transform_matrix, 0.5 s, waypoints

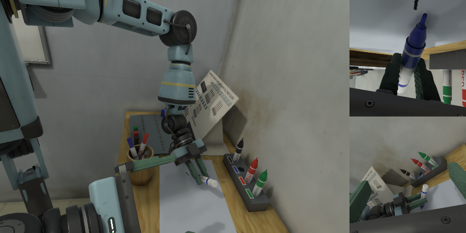R 420 332 244, 7 99 -10, 75 -12 -65, 110. L 299 556 42, 82 3 -57, 6 99 14, 20. Base. Camera 563 194 503, -68 55 -49, 58 81 11
right matrix: 0.654 0.753 0.072 0.420 0.031 -0.121 0.992 0.332 0.756 -0.647 -0.103 0.244; gripper: 0.110
left matrix: -0.563 0.059 0.824 0.299 0.152 0.988 0.033 0.556 -0.812 0.144 -0.565 0.042; gripper: 0.020
base: 0.000 0.000 0.000

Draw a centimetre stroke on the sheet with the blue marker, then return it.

right matrix: 0.654 0.753 0.072 0.421 0.031 -0.121 0.992 0.332 0.756 -0.646 -0.103 0.244
left matrix: -0.564 0.058 0.824 0.311 0.152 0.988 0.035 0.557 -0.812 0.145 -0.566 0.038; gripper: 0.018
